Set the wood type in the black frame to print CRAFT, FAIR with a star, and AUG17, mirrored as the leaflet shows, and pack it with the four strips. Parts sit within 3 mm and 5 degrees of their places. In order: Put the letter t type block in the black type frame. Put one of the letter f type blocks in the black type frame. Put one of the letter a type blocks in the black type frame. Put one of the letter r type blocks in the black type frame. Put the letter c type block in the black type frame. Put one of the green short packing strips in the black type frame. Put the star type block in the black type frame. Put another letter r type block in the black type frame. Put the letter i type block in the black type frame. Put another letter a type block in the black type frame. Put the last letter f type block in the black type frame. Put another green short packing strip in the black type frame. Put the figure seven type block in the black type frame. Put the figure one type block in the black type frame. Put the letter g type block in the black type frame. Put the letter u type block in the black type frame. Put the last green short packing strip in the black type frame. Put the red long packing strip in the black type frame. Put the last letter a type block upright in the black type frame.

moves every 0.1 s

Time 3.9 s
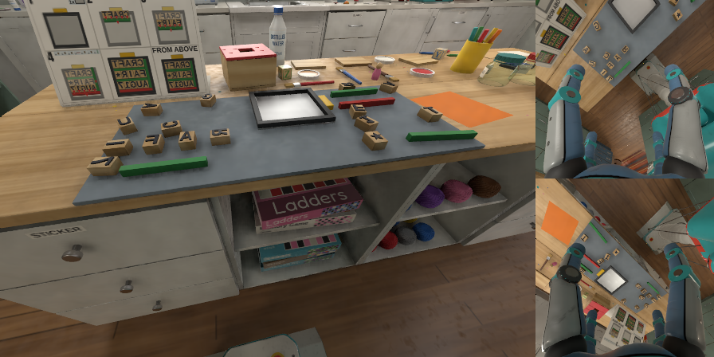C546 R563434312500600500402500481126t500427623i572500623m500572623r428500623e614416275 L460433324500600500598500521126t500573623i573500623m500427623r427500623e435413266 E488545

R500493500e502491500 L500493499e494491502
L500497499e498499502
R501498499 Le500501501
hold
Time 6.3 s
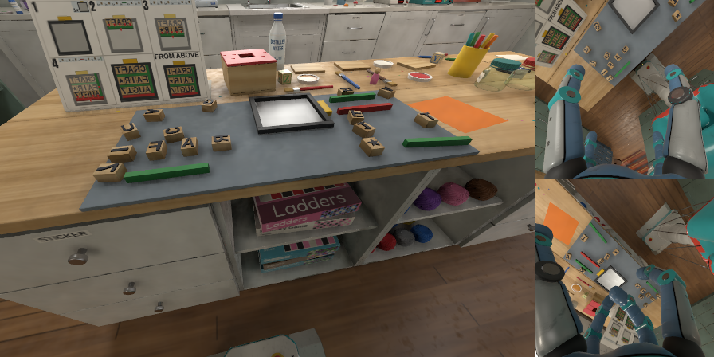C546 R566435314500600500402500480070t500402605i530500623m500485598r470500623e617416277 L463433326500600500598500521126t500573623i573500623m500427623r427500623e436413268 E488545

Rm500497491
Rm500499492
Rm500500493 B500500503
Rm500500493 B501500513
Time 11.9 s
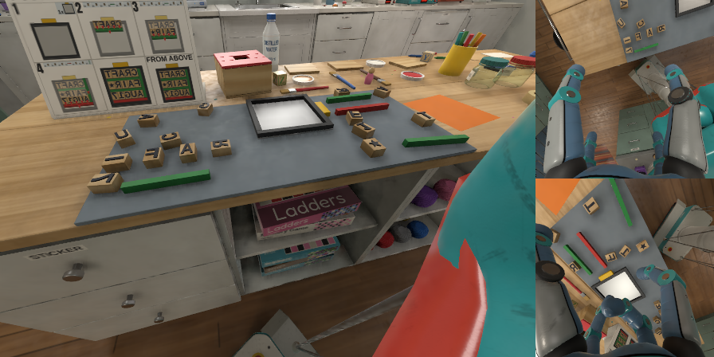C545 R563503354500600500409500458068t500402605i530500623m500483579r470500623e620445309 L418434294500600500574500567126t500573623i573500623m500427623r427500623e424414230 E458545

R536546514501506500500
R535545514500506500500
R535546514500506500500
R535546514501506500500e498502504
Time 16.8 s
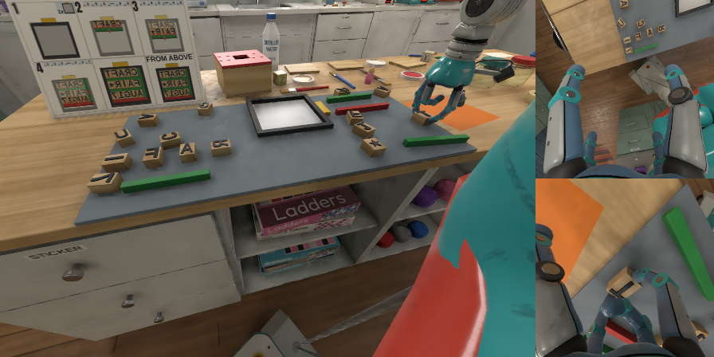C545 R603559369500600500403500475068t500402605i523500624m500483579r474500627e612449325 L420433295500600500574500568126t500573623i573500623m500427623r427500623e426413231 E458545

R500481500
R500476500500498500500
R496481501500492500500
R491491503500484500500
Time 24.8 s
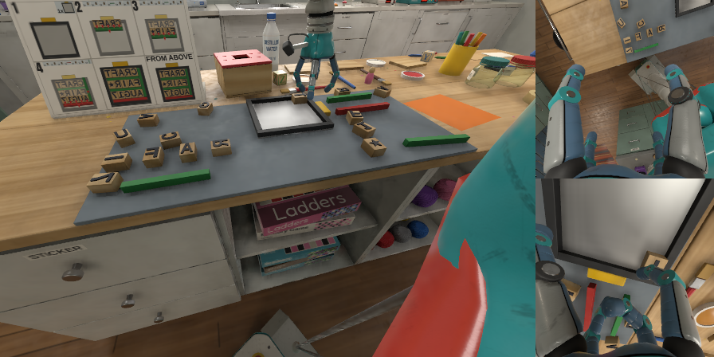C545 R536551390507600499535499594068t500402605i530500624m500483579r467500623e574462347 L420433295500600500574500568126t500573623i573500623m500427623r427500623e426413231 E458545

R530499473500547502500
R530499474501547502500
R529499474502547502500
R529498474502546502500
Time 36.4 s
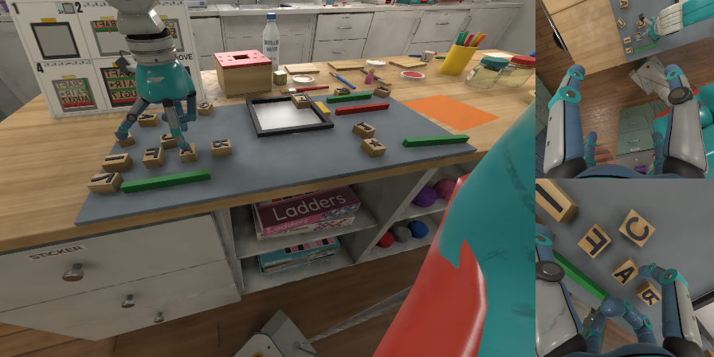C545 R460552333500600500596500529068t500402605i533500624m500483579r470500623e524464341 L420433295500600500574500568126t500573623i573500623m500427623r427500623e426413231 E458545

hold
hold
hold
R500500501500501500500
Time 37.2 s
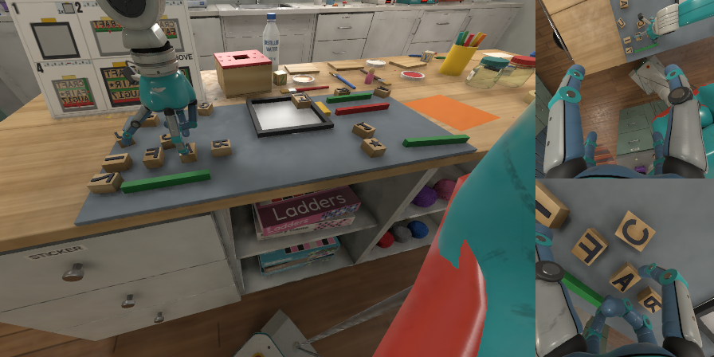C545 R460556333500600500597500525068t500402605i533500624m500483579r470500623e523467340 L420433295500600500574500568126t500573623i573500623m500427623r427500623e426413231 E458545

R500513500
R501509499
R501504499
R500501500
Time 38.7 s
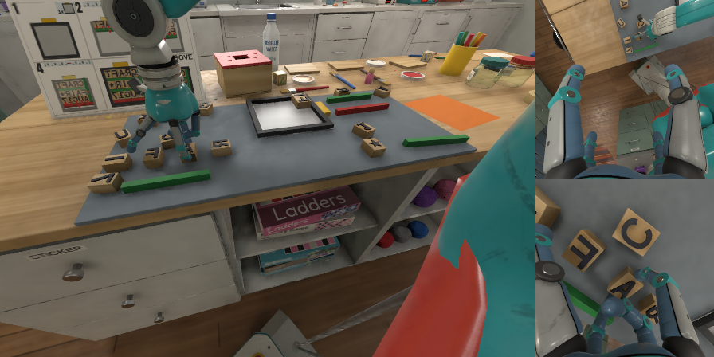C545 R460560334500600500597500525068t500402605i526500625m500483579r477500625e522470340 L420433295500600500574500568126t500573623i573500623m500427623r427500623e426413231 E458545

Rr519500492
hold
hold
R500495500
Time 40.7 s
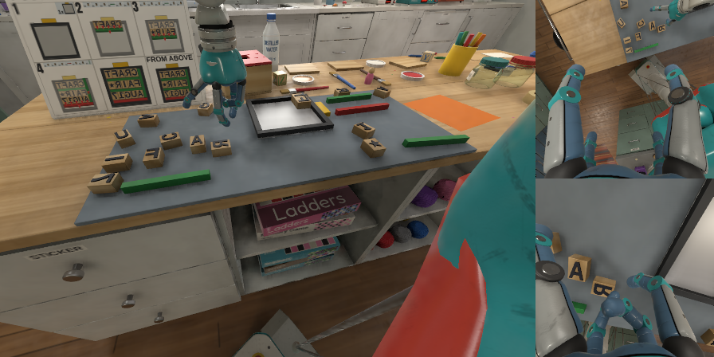C545 R479552348500600501598500479068t500402605i513500622m500483579r481500623e542461345 L418434294500600500574500567126t500573623i573500623m500427623r427500623e424414230 E458545

R469499484500474500500
R464499482499470500500
R466499483499472500500
R477500487500480500500
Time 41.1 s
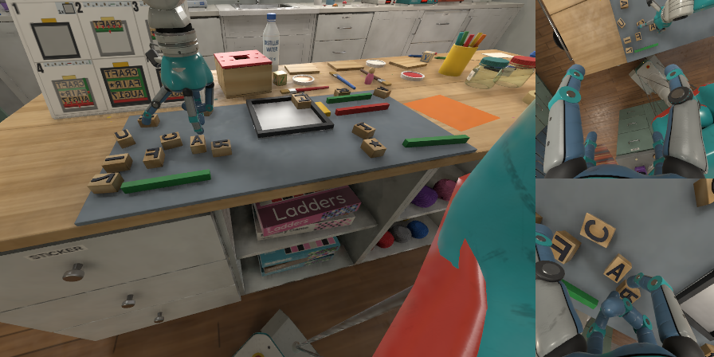C545 R464552341500600500598500520068t500402605i513500622m500483579r481500623e529465341 L418434294500600500574500567126t500573623i573500623m500427623r427500623e424414230 E458545

R488500493500489501500
R496499497
R499498499
hold
hold
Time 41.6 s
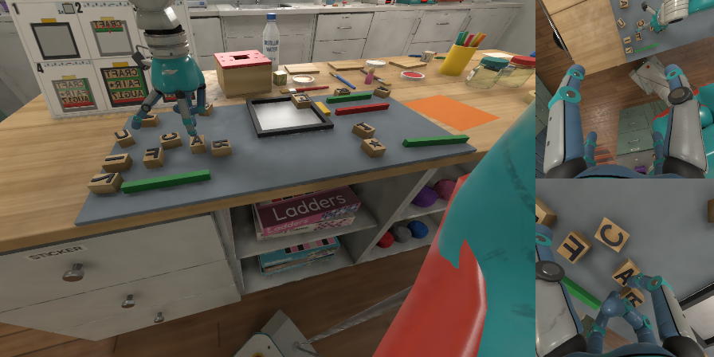C545 R462552340500600500597500526068t500402605i513500622m500483579r481500623e526466340 L418434294500600500574500567126t500573623i573500623m500427623r427500623e424414230 E458545

hold
Ri510500501r490500500
Ri512500501
R501499499i512500501r491500500
Ri510500501
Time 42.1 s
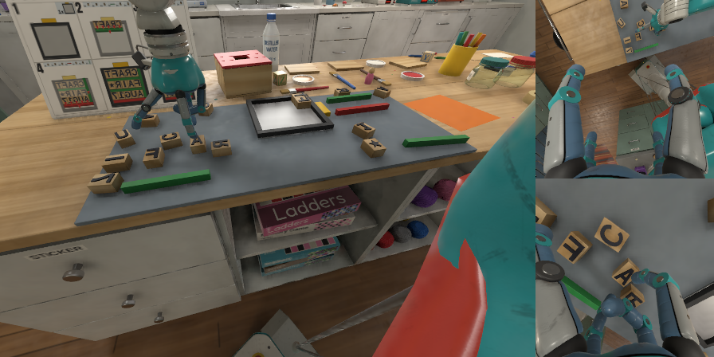C545 R462552340500600500597500526068t500402605i523500623m500483579r472500623e526466340 L418434294500600500574500567126t500573623i573500623m500427623r427500623e424414230 E458545

hold
hold
Ri502500500
hold
Ri501500500
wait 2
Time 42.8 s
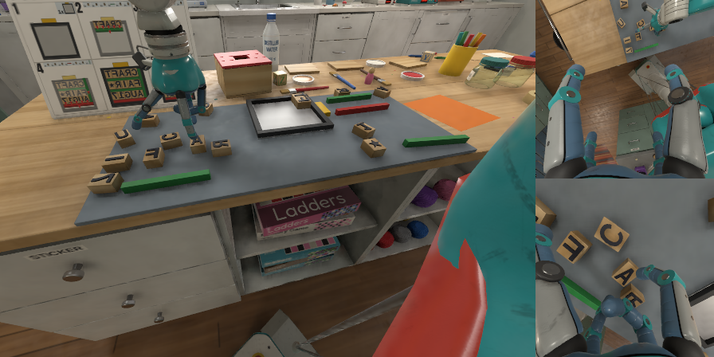C545 R462552340500600500597500526068t500402605i530500623m500483579r470500623e526466340 L418434294500600500574500567126t500573623i573500623m500427623r427500623e424414230 E458545

R500500500
R500502501
R501508501
R501513501
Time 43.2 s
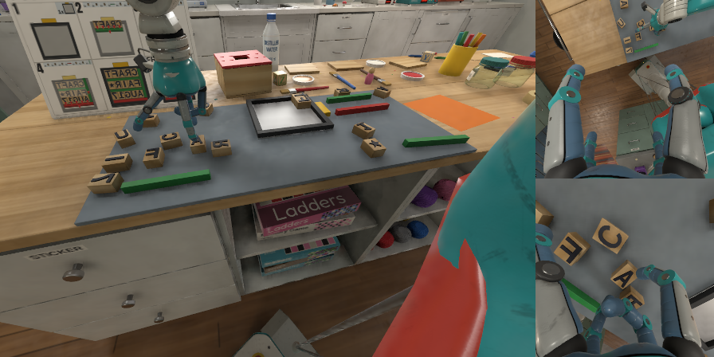C545 R462554340500600500597500526068t500402605i530500623m500483579r470500623e526467340 L418434294500600500574500567126t500573623i573500623m500427623r427500623e424414230 E458545

R501515500
R500513499
R500509499
R501504500
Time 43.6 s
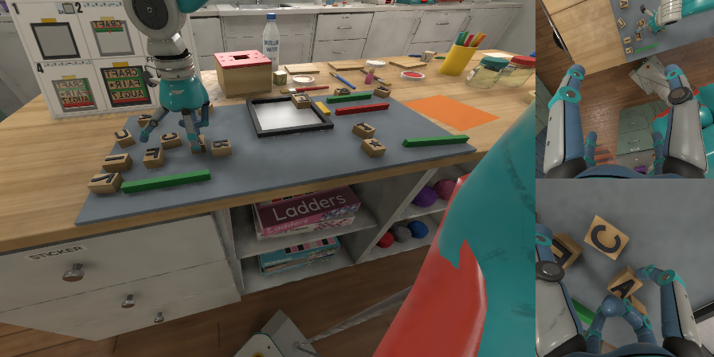C545 R462560340500600500597500526068t500402605i530500623m500483579r470500623e525471339 L418434294500600500574500567126t500573623i573500623m500427623r427500623e424414230 E458545

R501501500
hold
hold
R500498499
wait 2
Ri490500500r510500500
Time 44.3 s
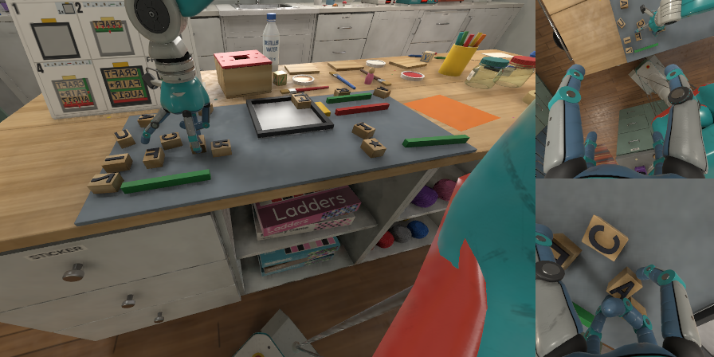C545 R462561340500600500597500526068t500402605i530500623m500483579r470500623e525472339 L418434294500600500574500567126t500573623i573500623m500427623r427500623e424414230 E458545

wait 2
Ri491500499r509500498
Ri487500497r514500496
Ri484500495
Ri485500495
hold
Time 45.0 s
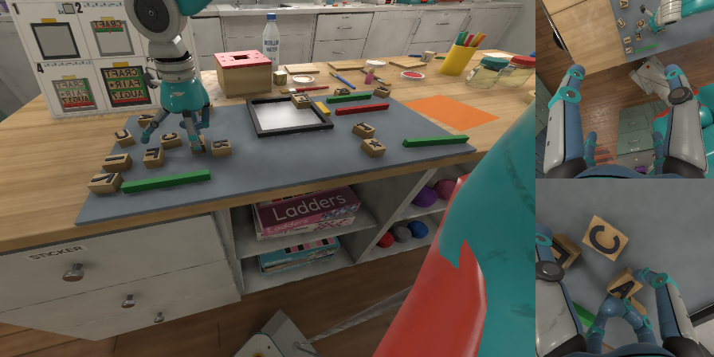C545 R462561340500600500597500526068t500402605i524500625m500483579r475500625e525472339 L418434294500600500574500567126t500573623i573500623m500427623r427500623e424414230 E458545

hold
R501495499
R501489499
R500481500
R502476500500501500500
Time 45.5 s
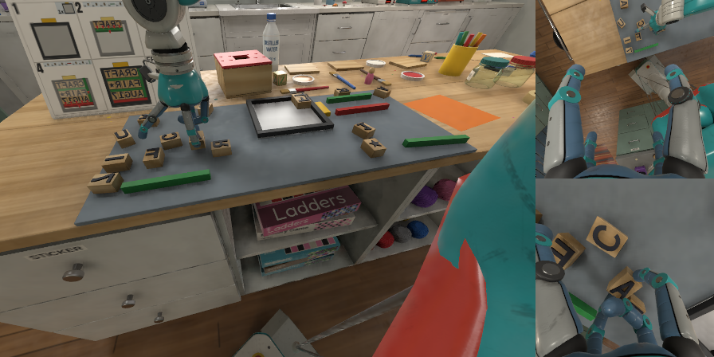C545 R462557340500600500597500526068t500402605i524500625m500483579r475500625e526469340 L418434294500600500574500567126t500573623i573500623m500427623r427500623e424414230 E458545

R507481503500505500500
R515489509501510500500
R528495517501519500500
R538497524500527500500e533491510
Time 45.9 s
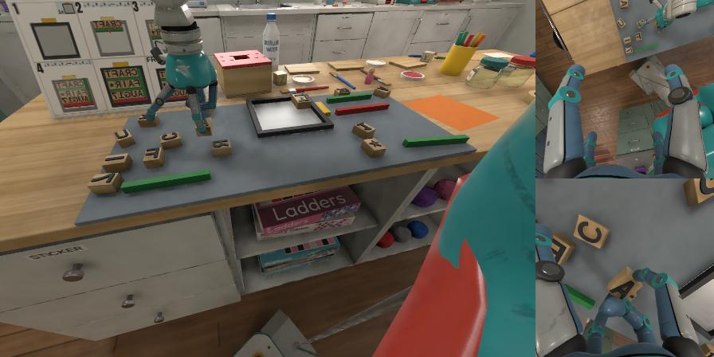C545 R469552345500600501600500509068t500402605i524500625m500483579r475500625e533464343 L418434294500600500574500567126t500573623i573500623m500427623r427500623e424414230 E458545

R544499528500531500500e536490509
R547499530501533499500
R548499531501534499500
R548499531501534499500
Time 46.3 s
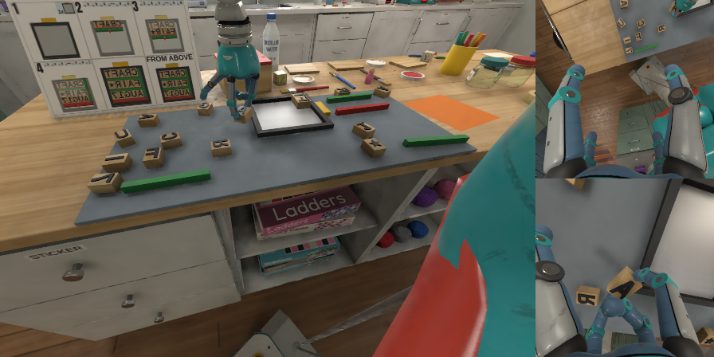C545 R490551359501600502592500461068t500402605i524500625m500483579r475500625e551460348 L420433295500600500574500568126t500573623i573500623m500427623r427500623e426413231 E458545

R548499530501534499500
R548498530501534499500
R548499531501533499500
R547499530500533499500e526497497
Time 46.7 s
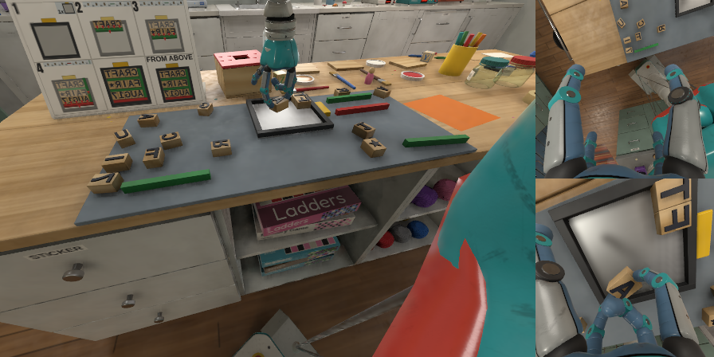C545 R511551373503600502561500420068t500402605i524500625m500483579r475500625e566458348 L420433295500600500574500568126t500573623i573500623m500427623r427500623e426413231 E458545

R543499527500530499500e521498497
R536499523501526499500e517499497
R524500515500517499500e509500498
R513500508500509500500
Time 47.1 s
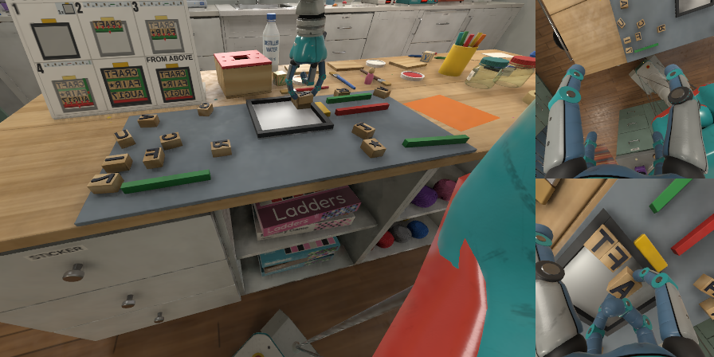C545 R526552381505600501525500403068t500402605i524500625m500483579r475500625e572459344 L418434294500600500574500567126t500573623i573500623m500427623r427500623e424414230 E458545

R505499503
hold
hold
hold
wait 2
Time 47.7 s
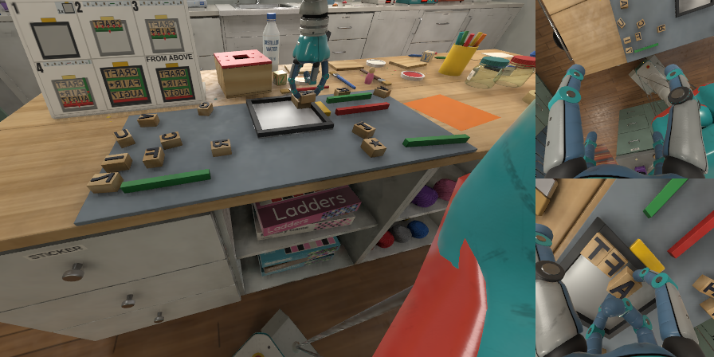C545 R528551384504600501523500403068t500402605i524500625m500483579r475500625e573458347 L420433295500600500574500568126t500573623i573500623m500427623r427500623e426413231 E458545

R501499498501500501500
R502500497
R503504498501501501500
R502507499
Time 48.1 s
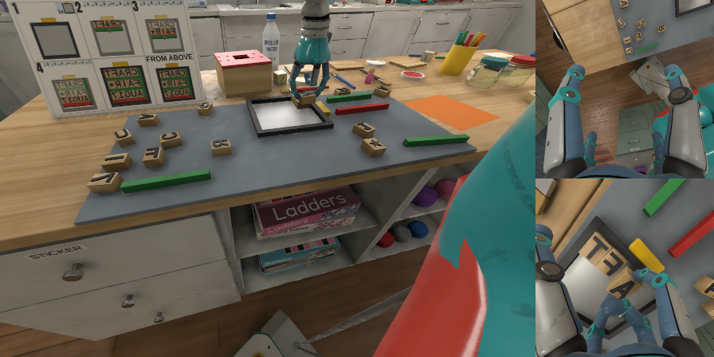C545 R528552384503600502523501403068t500402605i524500625m500483579r475500625e574458346 L420433295500600500574500568126t500573623i573500623m500427623r427500623e426413231 E458545

R501510499
R501511500
R502509500
R502506500
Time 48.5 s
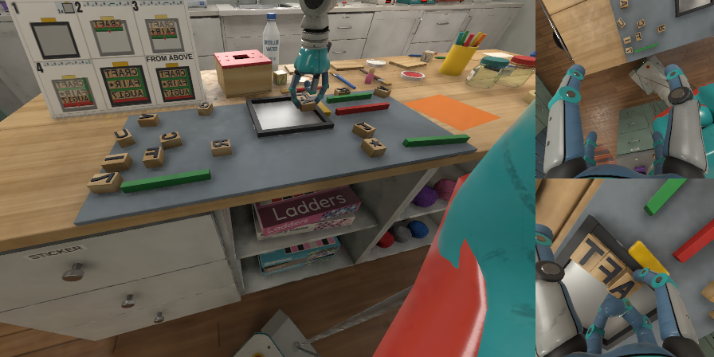C545 R529557384503600502522501403068t500402605i524500625m500483579r475500625e573461347 L420433295500600500574500568126t500573623i573500623m500427623r427500623e426413231 E458545

R501502500
R501500501
hold
R500498502
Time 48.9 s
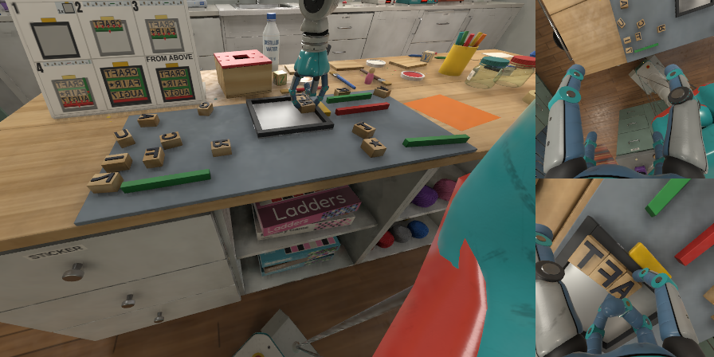C545 R529558384503600502522502403068t500402605i523500625m500483579r474500625e573461347 L420433295500600500574500568126t500573623i573500623m500427623r427500623e426413231 E458545

hold
hold
Ri505500500r495500500
Ri511500500r492500500
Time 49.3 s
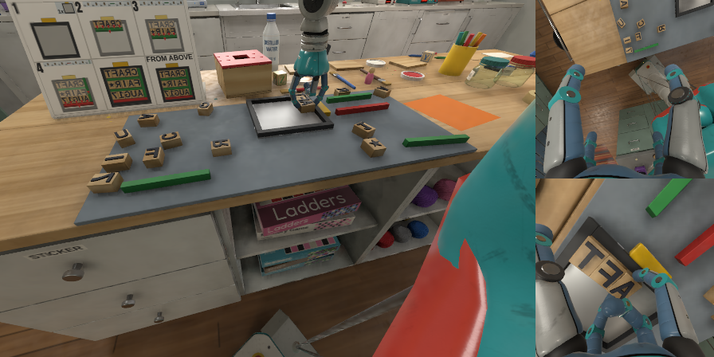C545 R529558384503600502522501403068t500402605i524500625m500483579r474500625e573462347 L420433295500600500574500568126t500573623i573500623m500427623r427500623e426413231 E458545

Ri512500499r490500500
Rr494500500
Ri500500499r500500499
Ri497500499r503500498
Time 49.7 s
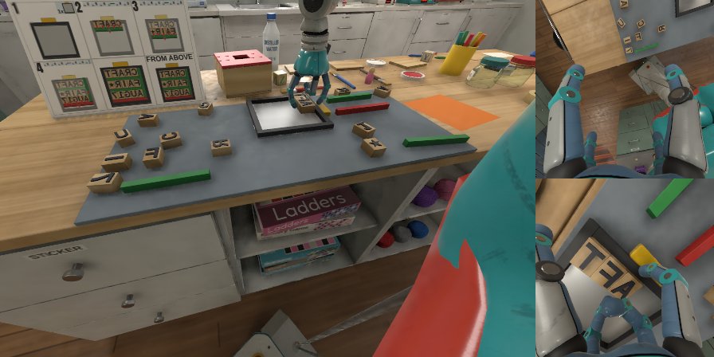C545 R529558385503600502522502403068t500402605i534500624m500483579r466500625e573462347 L420433295500600500574500568126t500573623i573500623m500427623r427500623e426413231 E458545

Ri496500499
hold
Ri498500500
Ri499500500
R501499499
hold
R501498499
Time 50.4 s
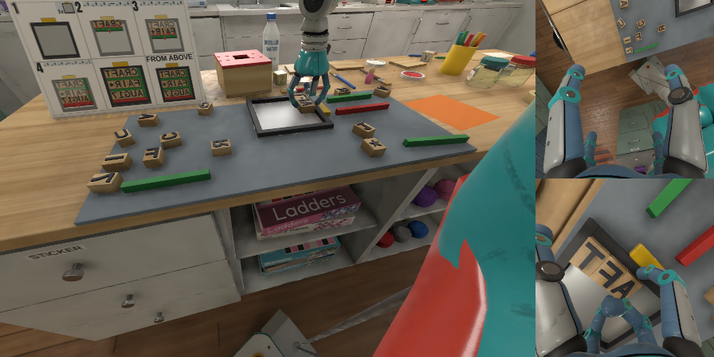C545 R529558384503600502522502403068t500402605i530500623m500483579r469500624e573462347 L420433295500600500574500568126t500573623i573500623m500427623r427500623e426413231 E458545

R500494499
R499489499
R495484495
R488482488
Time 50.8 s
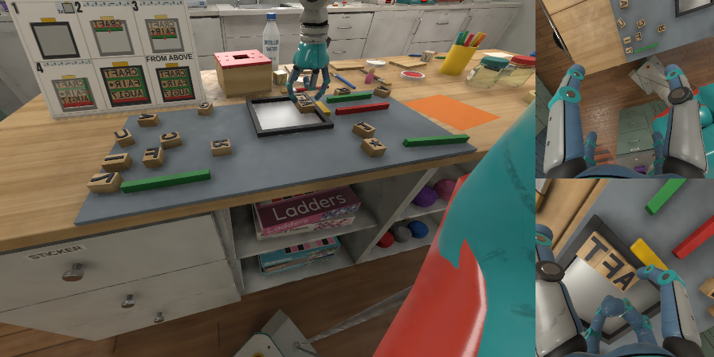C545 R527553383503600502522502403068t500402605i530500623m500483579r469500624e574459347 L420433295500600500574500568126t500573623i573500623m500427623r427500623e426413231 E458545

R475488477500499501500
R464494468
R458497462
R456498460499500500500e472497503
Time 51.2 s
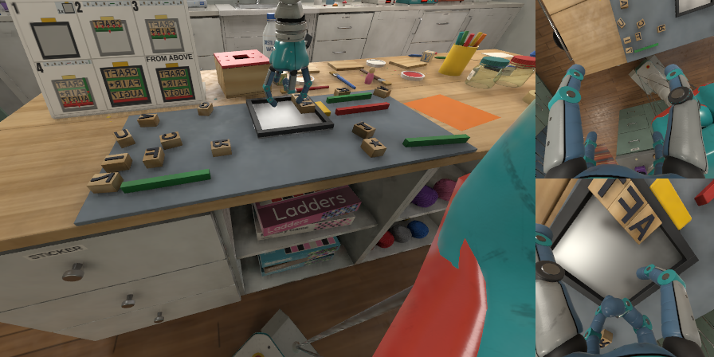C545 R511551369502600502523502403068t500402605i530500623m500483579r469500624e568457347 L420433295500600499574500568126t500573623i573500623m500427623r427500623e426413231 E458545

R455499458499499501500e465500503
R455499459499499501500e465501501
R455499459e462502499
R457498460499500501500
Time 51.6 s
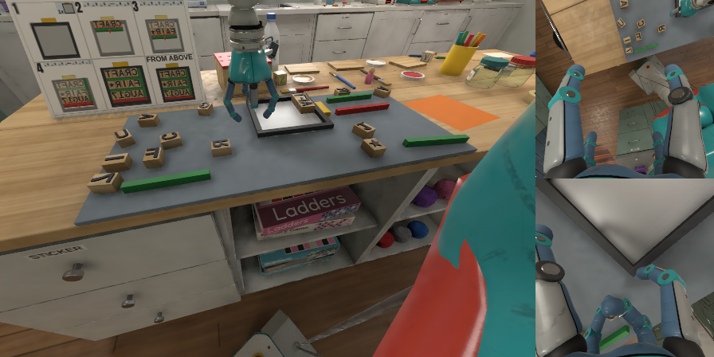C545 R490552351501600501524501403068t500402605i530500623m500483579r469500624e552457348 L420433295500600500574500568126t500573623i573500623m500427623r427500623e426413231 E458545

R459498462
R464498467
R476498477500499501500
R488499488
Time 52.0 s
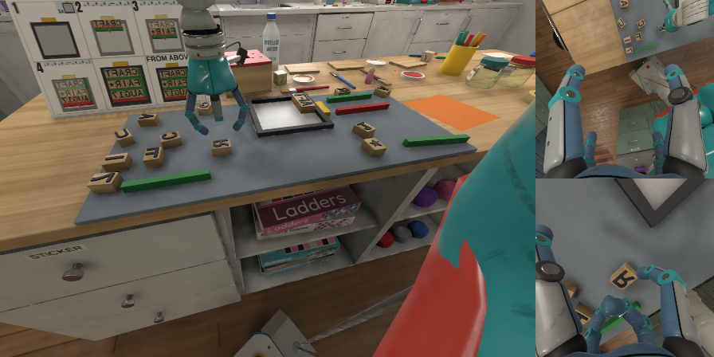C545 R477551339500600501525501403068t500402605i530500623m500483579r469500624e538459346 L420433295500600500574500568126t500573623i573500623m500427623r427500623e426413231 E458545

R496499495
hold
hold
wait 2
R500500499
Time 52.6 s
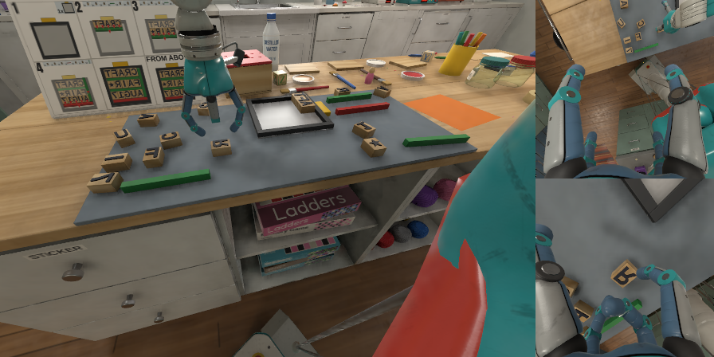C545 R476551338500600500525501403068t500402605i530500623m500483579r469500624e537459345 L420433295500600500574500568126t500573623i573500623m500427623r427500623e426413231 E458545

R500503499
R500508499
R500512499
R500514499
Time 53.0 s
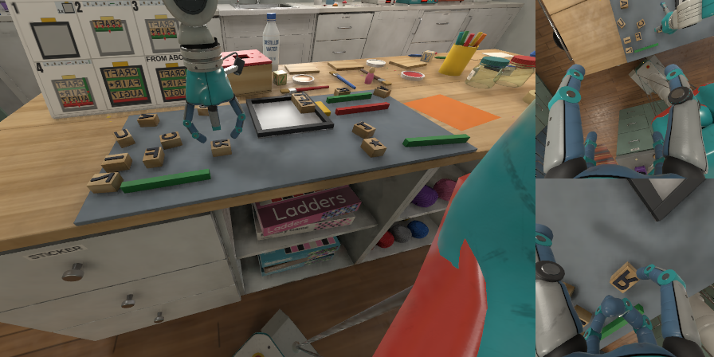C545 R476556338500600500525500403068t500402605i530500623m500483579r469500624e536462345 L420433295500600500574500568126t500573623i573500623m500427623r427500623e426413231 E458545

R501514499
R501510499
R501504499
R500501499
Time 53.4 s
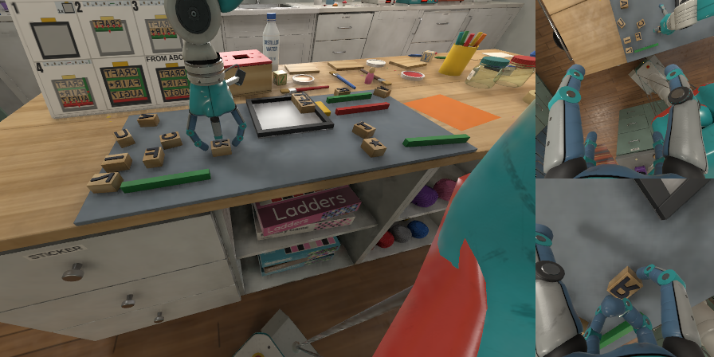C545 R476560338500600500525501403068t500402605i530500623m500483579r469500624e535465345 L420433295500600500574500568126t500573623i573500623m500427623r427500623e426413231 E458545

hold
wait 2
Ri490500500r511500500
hold
hold
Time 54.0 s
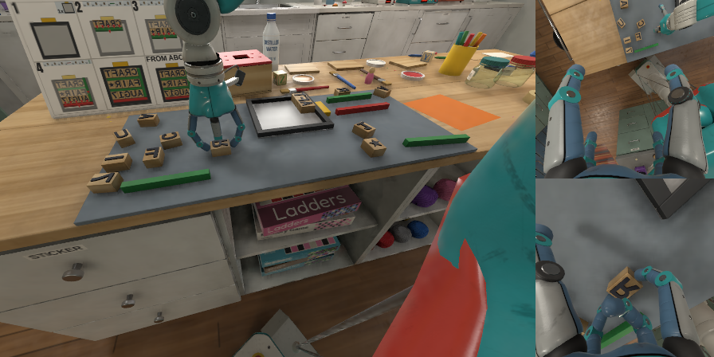C545 R476560338500600500525501403068t500402605i525500624m500483579r474500624e535465345 L420433295500600500574500568126t500573623i573500623m500427623r427500623e426413231 E458545

Ri492500499r508500499
Ri487500497r511500497
Ri483500495
Ri482500493
Ri481500492
Ri481500492
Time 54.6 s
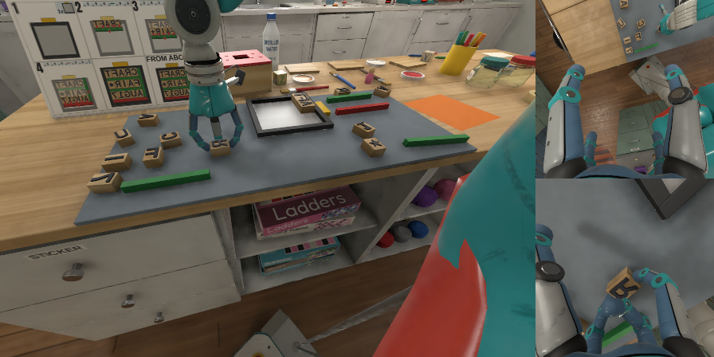C545 R476560338500600500525501403068t500402605i523500625m500483579r474500625e535465345 L420433295500600500574500568126t500573623i573500623m500427623r427500623e426413231 E458545

hold
hold
R501494499
R501488499
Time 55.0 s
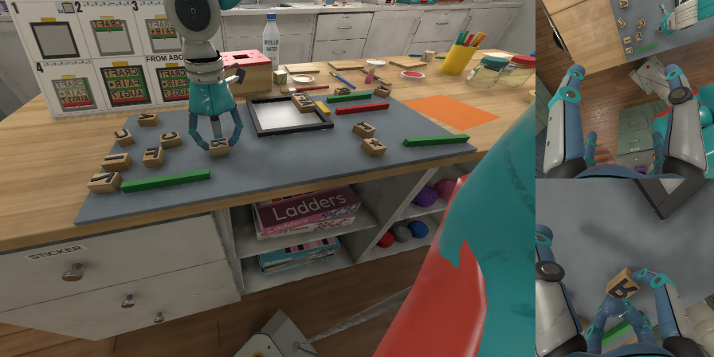C545 R476559337499600500525501403068t500402605i521500624m500483579r472500626e535464345 L420433295500600500574500568126t500573623i573500623m500427623r427500623e426413231 E458545

R500480500
R501475501500498499500
R505481503500492500500
R511491506500484500500
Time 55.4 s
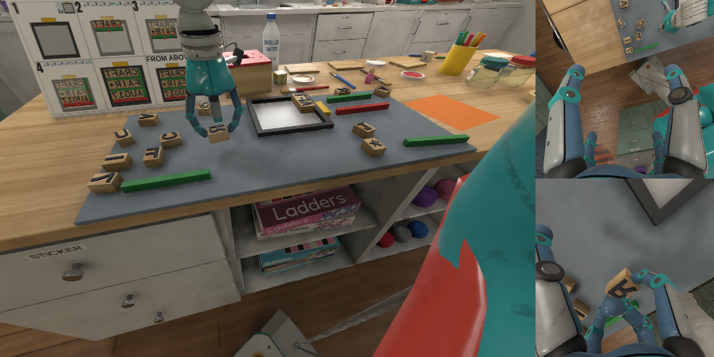C545 R478551339500600500533501406068t500402605i520500624m500483579r472500626e538460346 L420433295500600500574500568126t500573623i573500623m500427623r427500623e426413231 E458545

R518496512500473501500e518496504
R523498515499463501500e522496504
R525499517499458501500e525498504
R526499518499457501500e524498503
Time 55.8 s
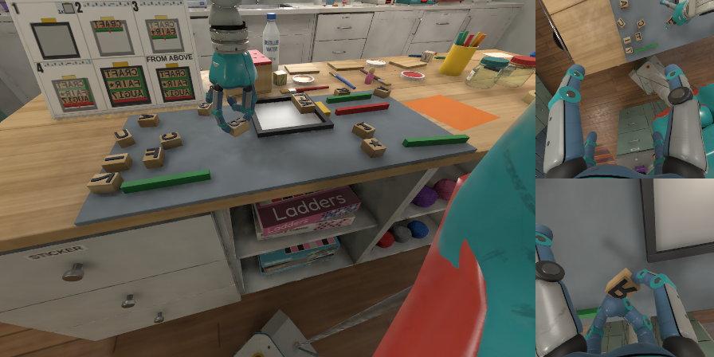C545 R487551346499600499578500438068t500402605i520500624m500483579r472500626e547458347 L420433295500600500574500568126t500573623i573500623m500427623r427500623e426413231 E458545

R526498518499457501500e524497502
R526499518500456500500e524499501
R526499518500457500500 Le500500500
R527498518499457500500
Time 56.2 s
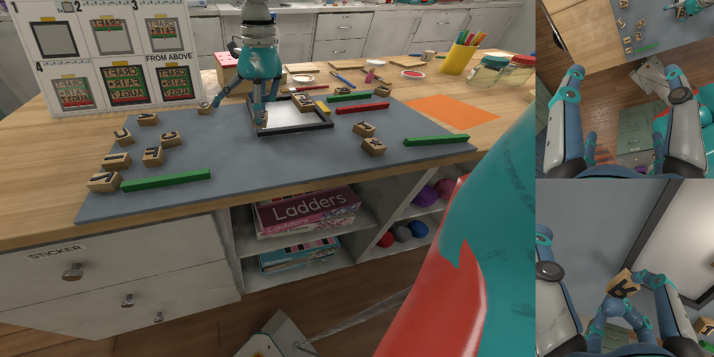C545 R499550354500600498600500499068t500402605i520500624m500483579r471500626e557457348 L420433295500600500574500568126t500573623i573500623m500427623r427500623e427413231 E458545

R526498519499456501500
R526500518499456500500
R525498518500456500500
R526498518500457500500
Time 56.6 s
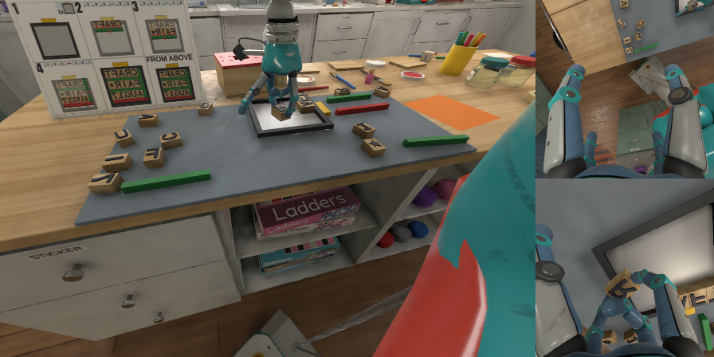C545 R509552360502600497580500560068t500402605i520500624m500483579r471500626e566458345 L418434294500600500574500567126t500573623i573500623m500427623r427500623e424414230 E458545

R526498518499457500500
R526499518499456500500
R525499518500456500500
R525499517500457499500e512497497
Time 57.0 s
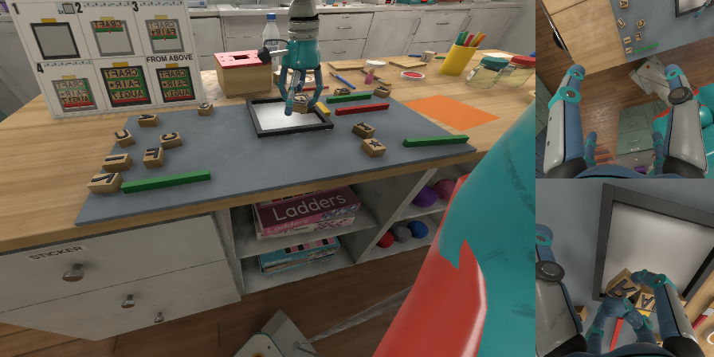C545 R521552369504600498526501597068t500402605i520500624m500483579r471500626e573459344 L418434294500600500574500567126t500573623i573500623m500427623r427500623e424414230 E458545

R524499516500460499500e511497497
R521500514500465499500e511499497
R515500510500476500500
R508499505500487500500
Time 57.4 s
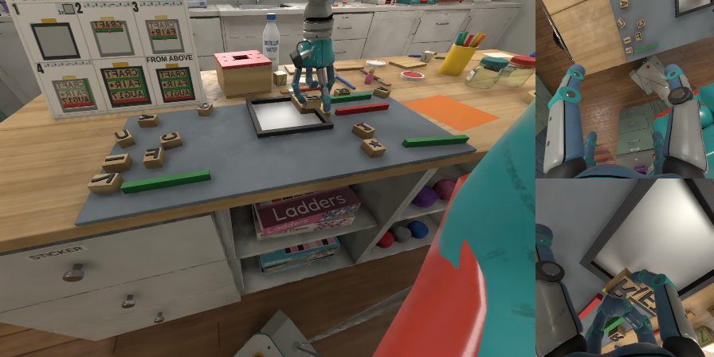C545 R529552374506600500482501598068t500402605i520500624m500483579r471500626e577459343 L418434294500600500574500567126t500573623i573500623m500427623r427500623e424414230 E458545

R503499501
hold
hold
hold
R500498499500499500500
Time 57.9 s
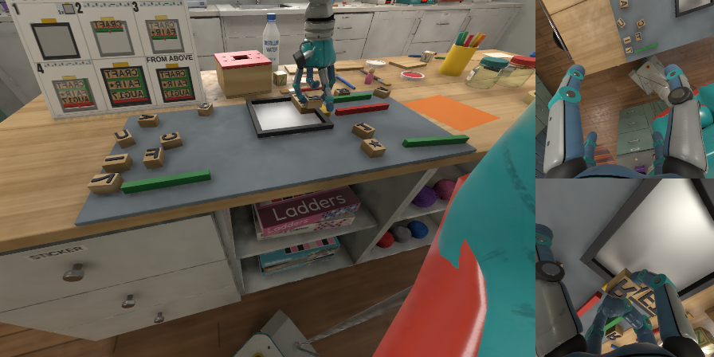C545 R529552374506600500479501598068t500402605i520500624m500483579r471500626e578459343 L418434294500600500574500567126t500573623i573500623m500427623r427500623e424414230 E458545

hold
hold
hold
R499499500501500499500
R497500499502500497500
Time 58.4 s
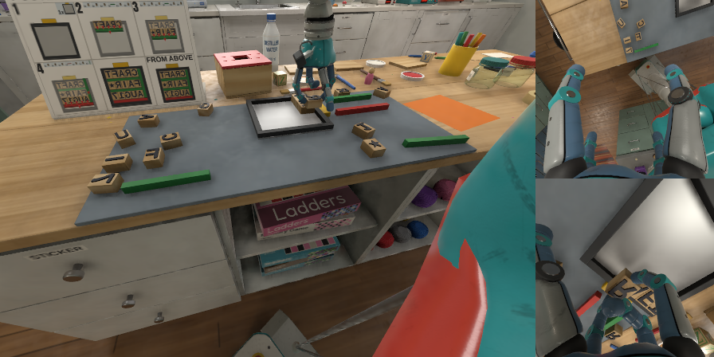C545 R529552374507600501478501598068t500402605i520500624m500483579r471500626e577459343 L418434294500600500574500567126t500573623i573500623m500427623r427500623e424414230 E458545

R497504499501499497500
R498507499501499498500
R501510499
R502512500
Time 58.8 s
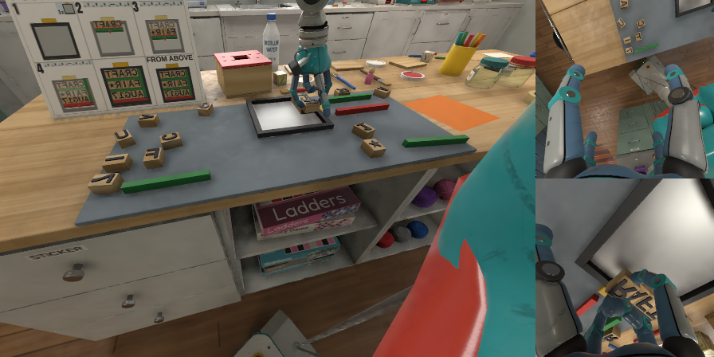C545 R528556374510599503477500597068t500402605i520500624m500483579r471500626e574461344 L418434294500600500574500567126t500573623i573500623m500427623r427500623e424414230 E458545

R502510500
R501507500
hold
R501500501
